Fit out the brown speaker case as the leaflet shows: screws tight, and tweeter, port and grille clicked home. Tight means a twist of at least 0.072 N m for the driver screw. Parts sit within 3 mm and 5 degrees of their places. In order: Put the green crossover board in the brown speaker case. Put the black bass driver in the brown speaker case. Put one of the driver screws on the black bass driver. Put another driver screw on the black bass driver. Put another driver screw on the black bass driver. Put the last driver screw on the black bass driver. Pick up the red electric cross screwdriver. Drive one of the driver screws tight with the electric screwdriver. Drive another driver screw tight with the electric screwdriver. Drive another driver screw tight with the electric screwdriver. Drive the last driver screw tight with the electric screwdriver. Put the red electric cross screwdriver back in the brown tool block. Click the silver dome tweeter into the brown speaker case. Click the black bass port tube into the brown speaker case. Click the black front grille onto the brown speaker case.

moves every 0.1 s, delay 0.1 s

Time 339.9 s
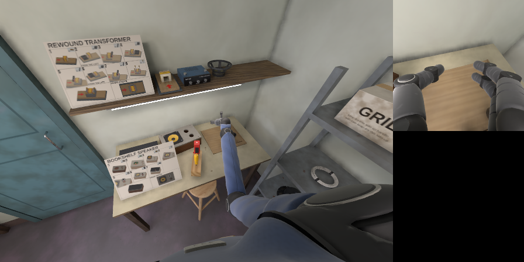C545 R548710482500565576600500500064t500456676i515543678m485543678e545685301 E480544

hold
hold
hold
R501494495496500500500
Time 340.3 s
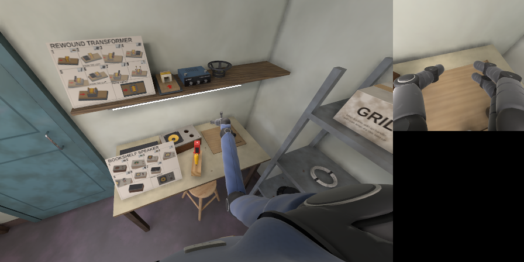C545 R548710484500564577600500500064t500456676i515543678m485543678e546685304 E480544

R502485485492500500500
R503482474488500500500
R504485466485500500500
R506491465483500499500
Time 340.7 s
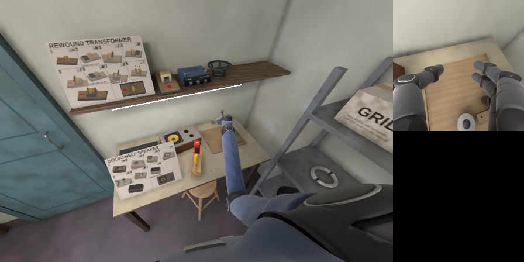C545 R549705475500574567600500500064t500456676i515543678m485543678e546685304 E480544

R507498467481500499500
R508506470480500500500
R509512473481500500500
R509516475481500500500
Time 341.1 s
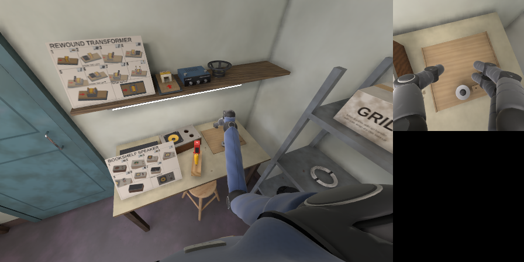C545 R552707461500589546600500500064t500456676i515543678m485543678e547684306 E480544

R509518476481500500500
R510519475481500500500
R509520474481500499500
R507523478482500500500
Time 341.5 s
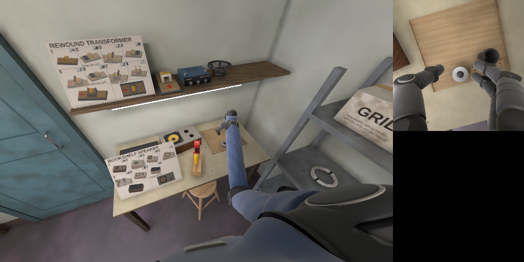C545 R557716450500598521600500500064t500456676i515543678m485543678e549683310 E480544

R505524485485500500500
R502520492489500500500
R501513497493500500500
R500505498
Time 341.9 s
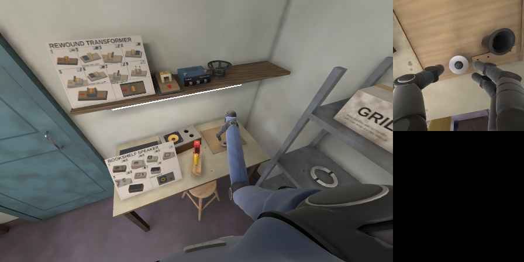C545 R558726444500600501600500500064t500456676i515543678m485543678e551680314 E480544

hold
hold
hold
hold
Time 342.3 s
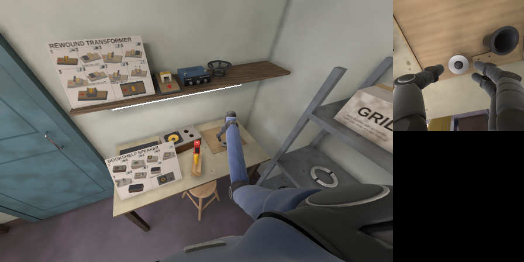C545 R559727444500600500600500500064t500456676i515543678m485543678e551680315 E480544

hold
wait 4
R499506498
R499514498500500499500
R499516498
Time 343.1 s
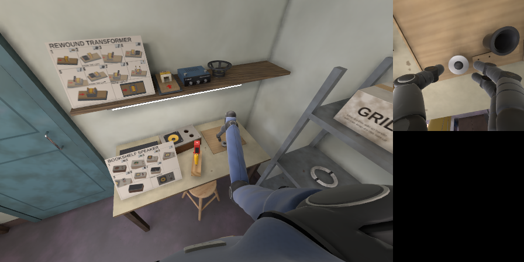C545 R559728444500600500600500500064t500456676i515543678m485543678e551680315 E480544

R500514498
R499511498
R499508498
hold
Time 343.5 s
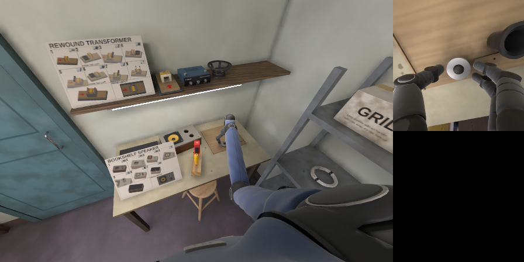C545 R558735444500600499600500500064t500456676i515543678m485543678e551680314 E480544

hold
R500498499
hold
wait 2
R499498499
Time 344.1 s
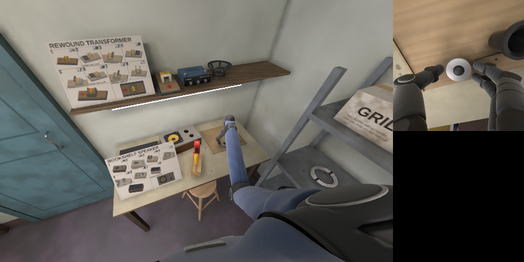C545 R559737444500600500600500500064t500456676i515543678m485543678e551680314 E480544

R499498500
hold
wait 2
Rt500508500i500492500m500491500
Rt500512500i500488500m500488500
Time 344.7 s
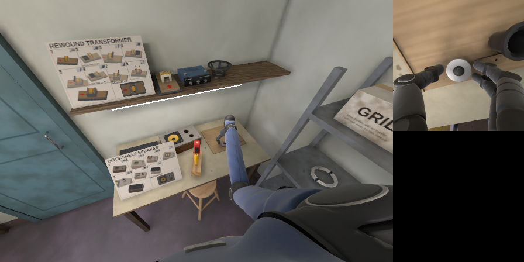C545 R558737444500600500600500500064t500456676i515542678m485543678e551680314 E480544

Rt500512500i500488500m500488500
Rt500503500i500499500m500499499
Rt500503499i500500499m500497499
Rt500507498i500497499m500494498
Rt500509497i500494499m500491498
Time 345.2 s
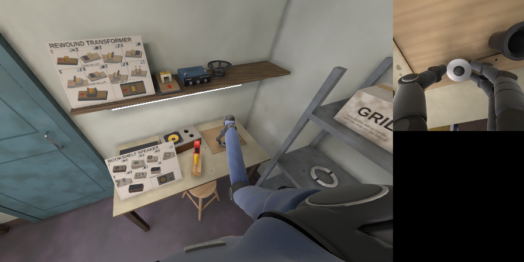C545 R558737444500600500600500500050t500463677i515536678m485536678e551680314 E480544

hold
Rt500510498i500493499m500490498
hold
hold
R499491499
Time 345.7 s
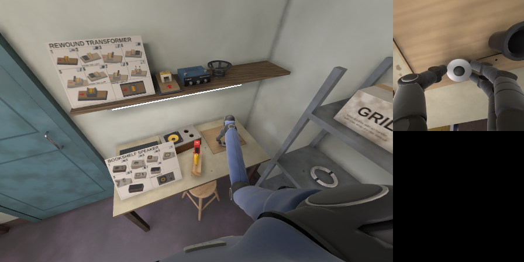C545 R558737444500600500600500500049t500464676i515535678m485536678e551680314 E480544

R497483499
R488480503
R477480507
R466479512
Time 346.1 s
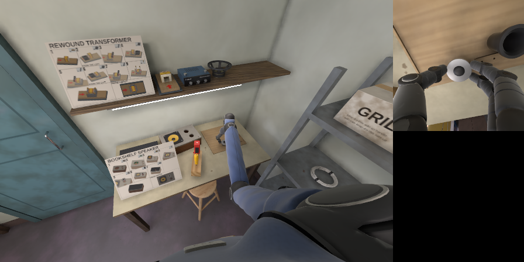C545 R556732445500600500600500500049t500464677i515535678m485535678e551680315 E480544

R457478516
R453478517
R452477517500501501500
R453476517
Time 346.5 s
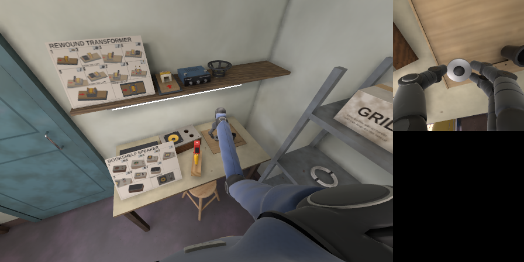C545 R539723452501600499600499500049t500464677i515535678m485535678e546675323 E480544

R454475516501501500500
R453473514501502500500
R451474511
R449480509
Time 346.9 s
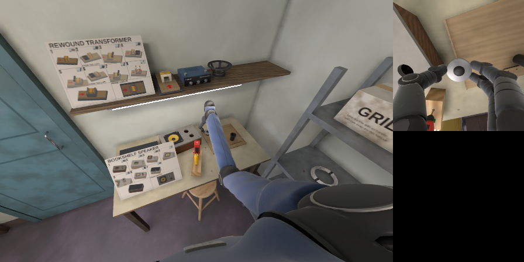C545 R519713459501600500600499498049t500464677i515535678m485535678e538669332 E480544

R447488508500501501500
R446494507
R445497507501501501500
R450500506501501500500
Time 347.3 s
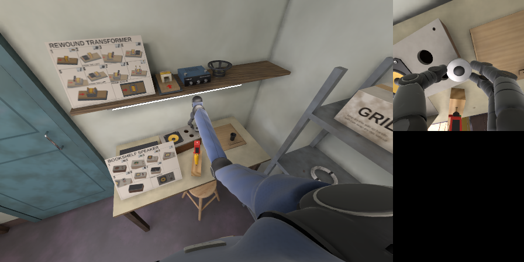C545 R496708464500600499600500496049t500464677i515535678m485535678e527661339 E480544

R455503505
R469505503
R481506500
R493503499
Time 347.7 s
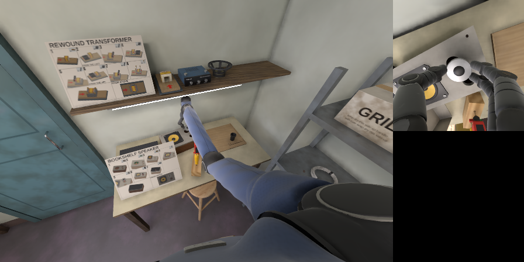C545 R477711466501600500600499496049t500464677i515535678m485535678e518655343 E480544

hold
R500498499
hold
hold
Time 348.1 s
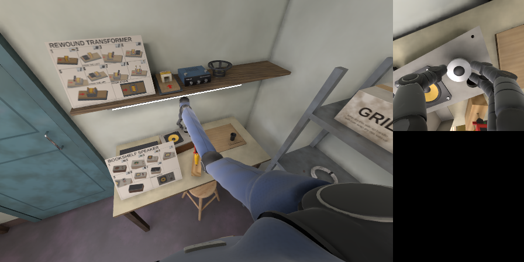C545 R475712466500600500600500496049t500464677i515535678m485535678e516655343 E480544

hold
hold
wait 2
R499503499500500499500
R499509499499500498500
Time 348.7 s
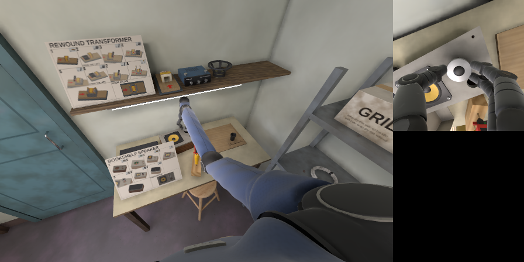C545 R475712467500600500600500496049t500464677i515535678m485535678e516655343 E480544

R499510499
R499507499
hold
hold
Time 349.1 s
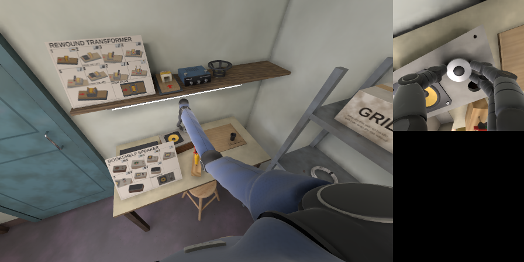C545 R475717467502600499600498496049t500464677i515535678m485535678e516654344 E480544

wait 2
R500499499t500508498i500495499m500493499
Rt500503500i500498500m500498500
R500498499t500499500i500501500m500501500
Rt500498500i500502500m500502500
Rt500497500i500503500m500503500
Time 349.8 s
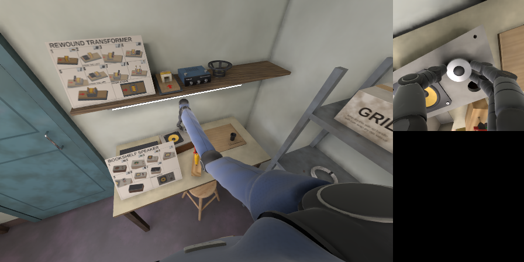C545 R475717467502600499600498496050t500463677i515535678m485536679e516654344 E480544

Rt500496500i500505500m500504500
Rt500495500
R499498498
Rt500498500
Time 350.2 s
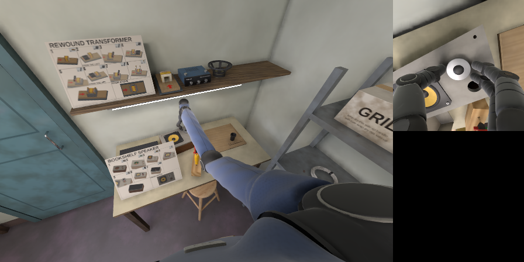C545 R475717467502600499600498496058t500459677i515539678m485540678e516654344 E480544

hold
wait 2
R500497499t500501500
R500491499
R500486498
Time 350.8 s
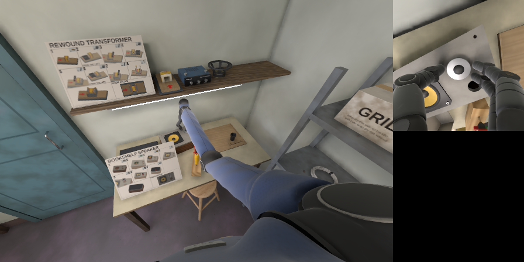C545 R475716467502600499600498496061t500457677i515540678m485540678e516654344 E480544

R500489498
hold
R499498499
hold
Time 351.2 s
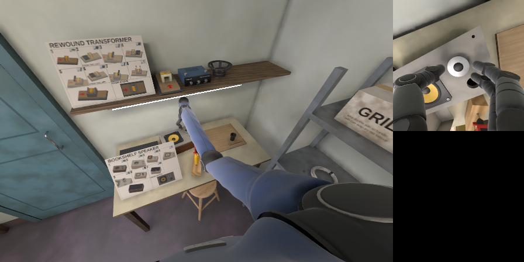C545 R475713467502600499600498496060t500458677i515540678m485540678e516654344 E480544

hold
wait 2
Rt500509500i500492500m500491500
Rt500512500i500488500m500487500
Rt500512500i500488500m500487500
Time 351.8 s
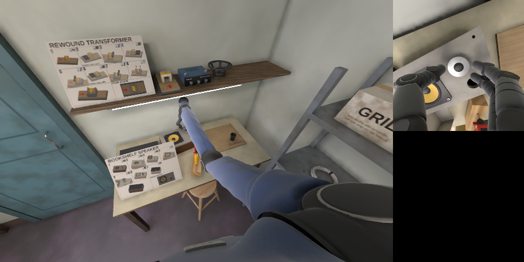C545 R475713467502600499600498496053t500462677i515537678m485537678e516654344 E480544

Rt500513500i500488500m500487500
Rt500504499i500497499m500497499
Rt500515495i500489497m500488496
Rt500502500i500499500m500498500
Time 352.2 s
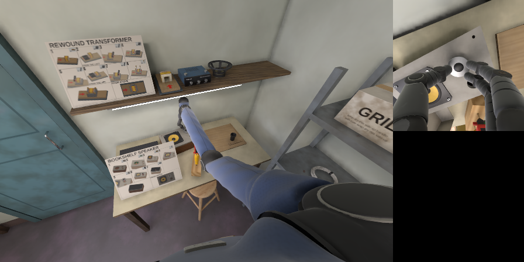C545 R475713467502600499600498496028t500474676i515526678m485524678e516654344 E480544

Rt500512497i500491498m500490498
Rt500497503i500501502m500502502
Rt500504499i500496499m500496499
R500498498t500495502i500502501m500504501
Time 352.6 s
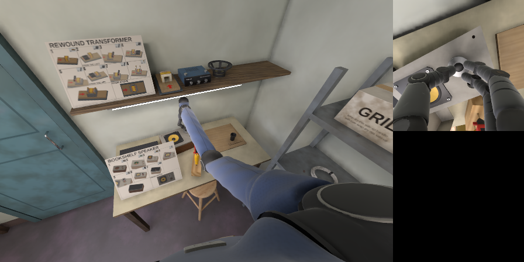C545 R475713467502600499600498496015t500481675i515520677m485518677e516654344 E480544

R501498497501500501500t500496501i500501501
R501500497501500502500m500503501
R501503497
R500503498
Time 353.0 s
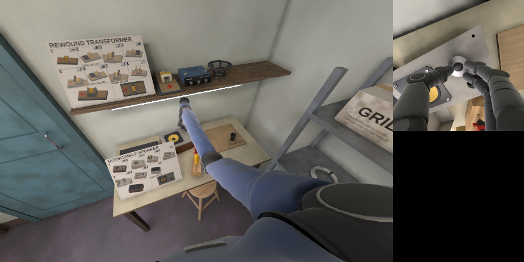C545 R475714466500600500600500496021t500478676i515522678m485521678e516655343 E480544

R499504499
R499504499
R499507499i500499500
R499510499
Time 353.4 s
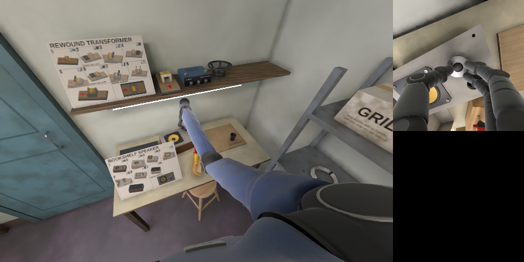C545 R475715467500600500600500496021t500477676i515522678m485521678e516655343 E480544

R499512499
R499513499
Rt500501500m500499500
Rt500504499i500496499m500496499
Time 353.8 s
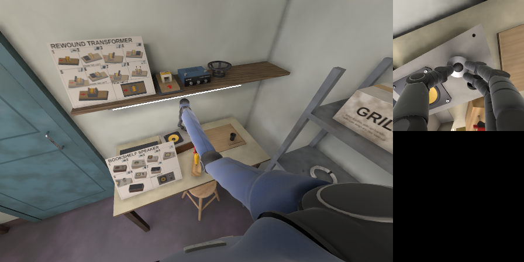C545 R475715468500600500600500496022t500478676i515522678m485522677e515654345 E480544

Rt500508497i500493498m500494498
R500512499t500511497i500491498m500491498
R500506498t500507498i500494499m500495499
R500495497t500493501i500506501m500507501
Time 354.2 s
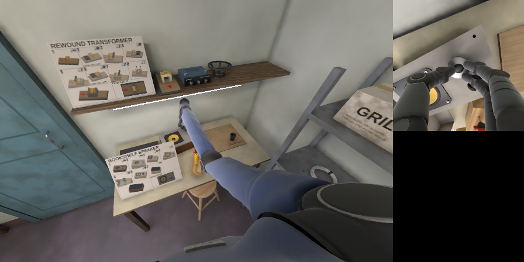C545 R475716468500600500600500496011t500484674i515519676m485517676e515654345 E480544

R501487497t500477503i500519502m500520502
R505481497t500474503i500522502m500523502
R514482497504499501500
R525487498510498502500
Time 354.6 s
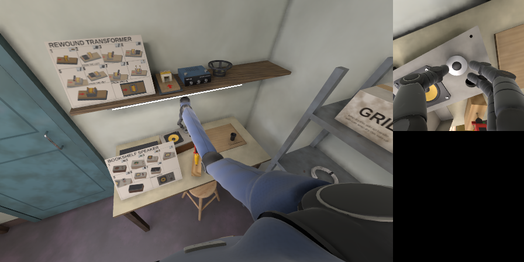C545 R477711466500600501600500496049t500464676i515535678m485535678e517655342 E480544

R535492498513498503500
R540495499515498503500
R544497500517498503500
R547499500517497501500e526528465
